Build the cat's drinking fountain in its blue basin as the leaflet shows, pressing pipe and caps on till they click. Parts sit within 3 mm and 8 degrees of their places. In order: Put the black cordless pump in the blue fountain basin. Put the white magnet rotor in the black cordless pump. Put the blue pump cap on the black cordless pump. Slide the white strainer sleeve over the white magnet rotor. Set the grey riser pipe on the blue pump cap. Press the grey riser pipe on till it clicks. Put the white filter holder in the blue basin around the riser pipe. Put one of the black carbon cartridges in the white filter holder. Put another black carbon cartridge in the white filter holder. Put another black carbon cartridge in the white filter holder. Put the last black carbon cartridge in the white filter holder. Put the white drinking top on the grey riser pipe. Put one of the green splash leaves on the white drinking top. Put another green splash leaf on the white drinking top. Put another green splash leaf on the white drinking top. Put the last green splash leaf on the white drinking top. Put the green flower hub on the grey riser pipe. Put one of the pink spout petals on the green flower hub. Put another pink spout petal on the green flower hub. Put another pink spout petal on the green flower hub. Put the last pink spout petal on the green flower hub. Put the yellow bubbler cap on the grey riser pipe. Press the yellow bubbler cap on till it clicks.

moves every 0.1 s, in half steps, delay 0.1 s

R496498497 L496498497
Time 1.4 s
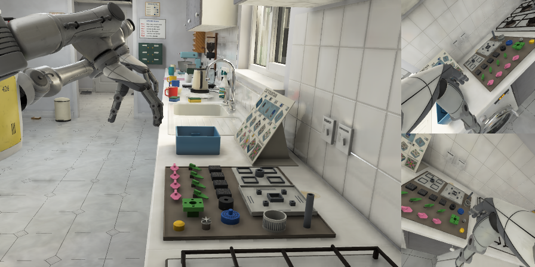C515 R458550479500600500599500488104t509490633i525612635m507613635r489613631e411505397 L442548579500600500401500512104t509510633i525388635m506387635r489387631e380529655

hold
R498500498 L498500500
Re504496501 Le500496502
Re504492499 Le498490502
Re506488499 Le497486504
Re506490499 Le497486504
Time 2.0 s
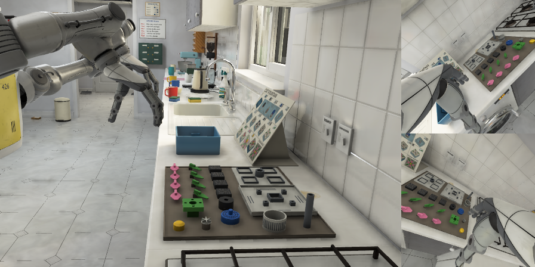C515 R458550479500600500599500488104t509490633i525612635m507613635r489613631e412504397 L442549580500600500401500512104t509510633i525388635m506387635r489387631e379527655

Re506486499 Le495484503
Re506486499 Le497484504
Re508484499 Le497482504
Re508482499 Le495482503
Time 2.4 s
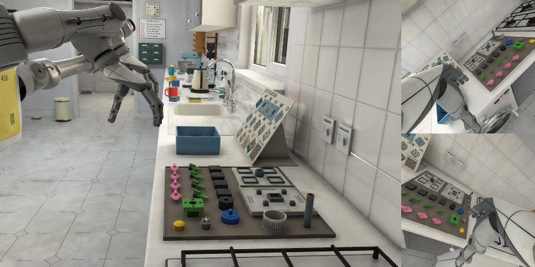C515 R458550479500600500599500488104t509490633i525612635m507613635r489613631e413500396 L442549580500600500401500512104t509510633i525388635m506387635r489387631e378522656

R496502497e506482499 Le495482503
R496500497e506484499 Le498484502
Re506484499 Le498484502
Re506484499 Le498484502
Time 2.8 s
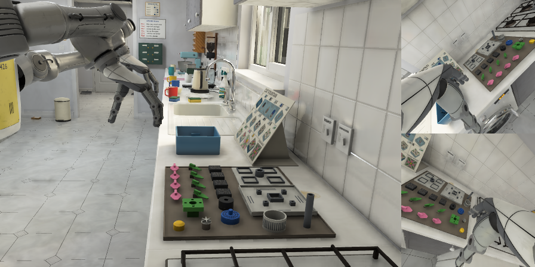C515 R458550479500600500599500488104t509490633i525612635m507613635r489613631e414496396 L442549580500600500401500512104t509510633i525388635m506387635r489387631e376518657

Re506486501 Le498484502
Re506486501 Le500486502
Re506486501 Le500486500
Re506486501 Le500486500
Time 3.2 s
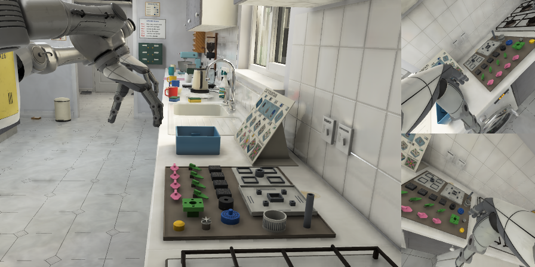C515 R458550479500600500599500488104t509490633i525612635m507613635r489613631e415492396 L442549580500600500401500512104t509510633i525388635m506387635r489387631e375514657

R496498497e506488501 Le500486500
R496496497e504490501 L496496497e500490500
Re504496503
hold
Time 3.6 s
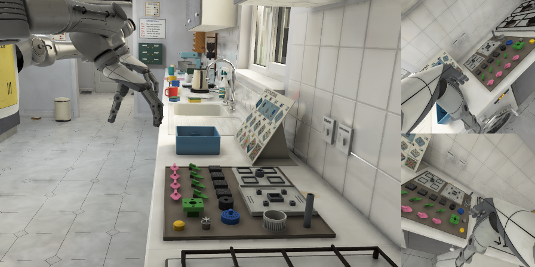C515 R458550479500600500599500488104t509490633i525612635m507613635r489613631e416490396 L442549580500600500401500512104t509510633i525388635m506387635r489387631e374512657

hold
hold
hold
B501499501
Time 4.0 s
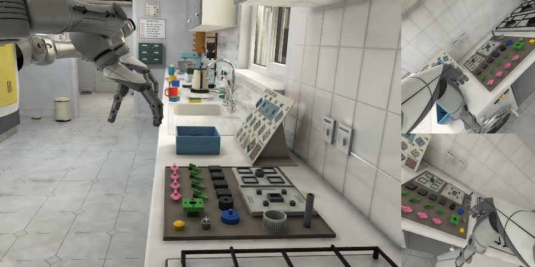C515 R458550479500600500599500488104t509490633i525612635m507613635r489613631e416490396 L442549580500600500401500512104t509510633i525388635m506387635r489387631e374511657

B506494504
B513487509
B522478515
B530471520
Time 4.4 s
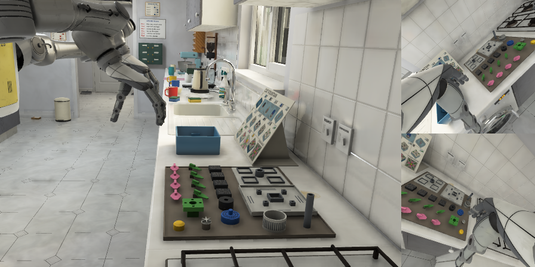C515 R462549477500600499600500491104t509490633i525612635m507613635r489613631e423490392 L444549578500600500400500509104t509510633i525388635m506387635r489387631e376512653

B537465525
B542460528
B547456531
B548455532
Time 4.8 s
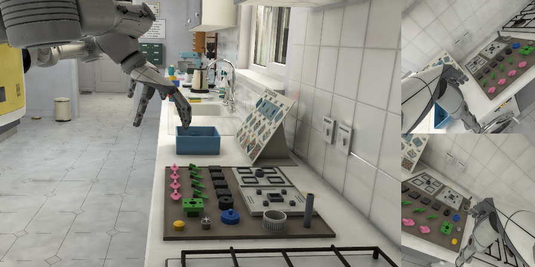C515 R481550470500600500600500499104t509490633i525612635m507613635r489613631e448490383 L455548568500600500400500501104t509510633i525388635m506387635r489387631e379512639

B548455532
B546456531
R496498499 B543459529
B537464525
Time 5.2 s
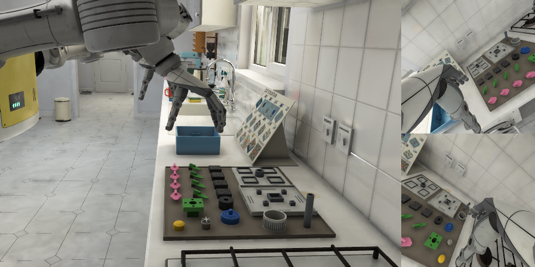C515 R502550464500600500600500508104t509490633i525612635m507613635r489613631e476490375 L467548560500600500400500492104t509510633i525388635m506387635r489387631e384511623

B531470520
B523477516
B515486510
B506494504
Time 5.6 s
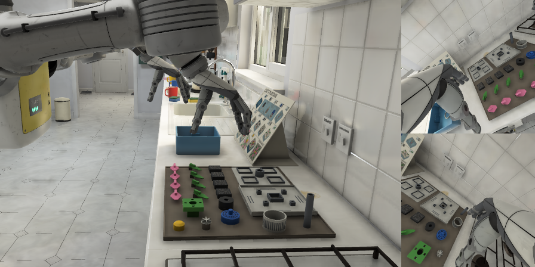C515 R513550461500600500599500513104t509490633i525612635m507613635r489613631e492490372 L473548555500600501401500487104t509510633i525388635m506387635r489387631e388511615

hold
hold
hold
hold
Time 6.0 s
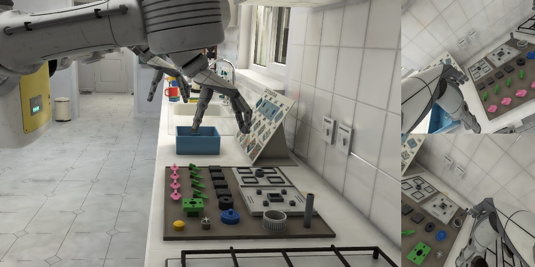C515 R512549462500600500599500513104t509490633i525612635m507613635r489613631e492490372 L472548556500600500401500487104t509510633i525388635m506387635r489387631e388511615

hold
hold
hold
hold
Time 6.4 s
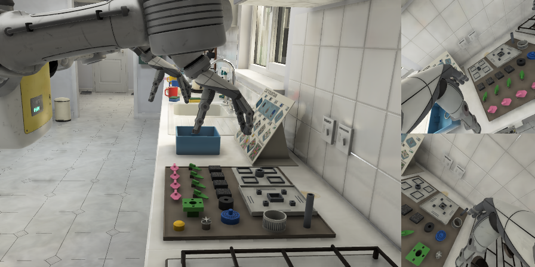C515 R513550462500600500599500513104t509490633i525612635m507613635r489613631e492490371 L473548556500600500401500487104t509510633i525388635m506387635r489387631e388511615

hold
hold
hold
Lr500509501
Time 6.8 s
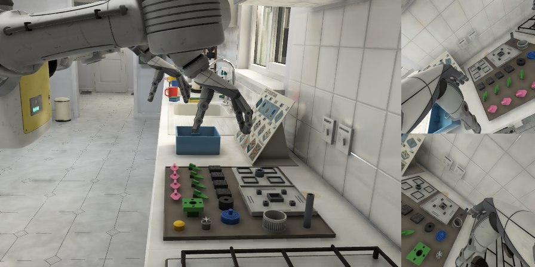C515 R513550462500600500599500513104t509490633i525612635m507613635r489613631e492490371 L473548556500600500401500487104t509510633i525388635m506387635r489387631e388511615

Lr499540495
Li501500500r500565467
Lr500553446
Lr502524454
